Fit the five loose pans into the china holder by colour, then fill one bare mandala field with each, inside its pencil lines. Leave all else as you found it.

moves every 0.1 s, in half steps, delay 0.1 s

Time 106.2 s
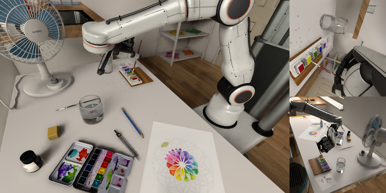C539 R494577424579546541450507587000t524556655i527577656m509564589r485561580l469558573e560513377

hold
R501498499
R503498497
R504498496
R504500496
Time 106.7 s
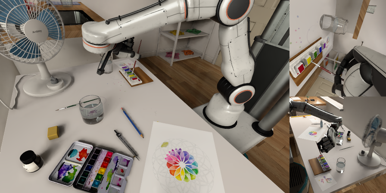C539 R494577423579546541450507587000t524556655i527577656m509564589r485561580l469558573e560513377

R504500496
hold
R504500499
hold
R501500501
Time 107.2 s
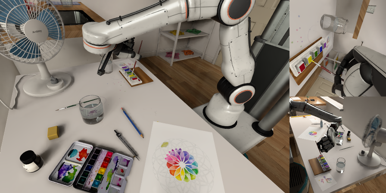C539 R494577423579546541450507587000t524556655i527577656m509564589r485561580l469558573e561513377

R500500503
R499500504
hold
hold
hold
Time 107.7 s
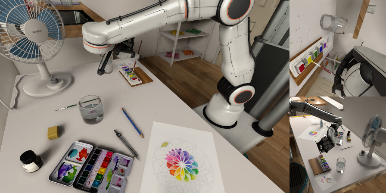C539 R494578423579546541450507587000t524556655i527577656m509564589r485561580l469558573e560513377

hold
R503498503
R503498506
hold
hold
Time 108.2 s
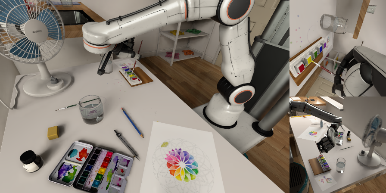C539 R494578424579546541450507587000t524556655i527577656m509564589r485561580l469558573e561513377

R503498500
R504498496
R506498494
R504500496
R503500497
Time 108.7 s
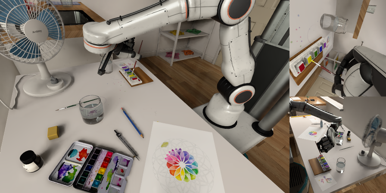C539 R495577423579546541450507586000t524556655i527577656m509564589r485561580l469558573e561513377

hold
R501500501
R500500506
R499500507
R499500504
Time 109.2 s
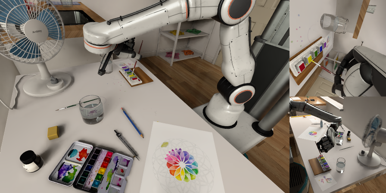C539 R494578424579546541450507587000t524556655i527577656m509564589r485561580l469558573e561513377

R500500503
hold
R501500499
R504500496
R506500494
